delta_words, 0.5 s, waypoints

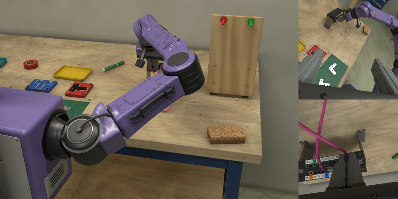R 14 598 1305, 11 86 50, -97 0 22, 7. L -466 310 1244, 85 52 -3, 16 -32 -93, 94. Base. Camera 717, 0 49 87, 100 0 0

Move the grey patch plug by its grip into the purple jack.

R right 4 down 8 away 14 tipaway 0 close 7 L down 1 away 1 tipaway 0 B500500500
